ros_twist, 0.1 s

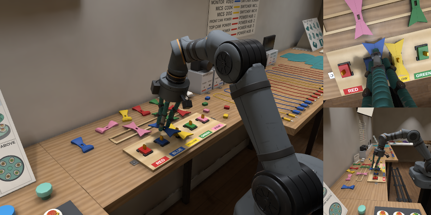R 533 41 931, 28 0 -96, 49 -86 15, 26. Base. Camera -52 613 1383, 65 -63 -43, -69 -72 0

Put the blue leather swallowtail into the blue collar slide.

twist: {linear: {x: -0.017, y: 0.029, z: -0.005}, angular: {x: 0.00, y: 0.00, z: 0.00}}
gripper: {position: 0.022}
cmd_vel: {linear: {x: 0.000, y: 0.000}, angular: {z: 0.00}}
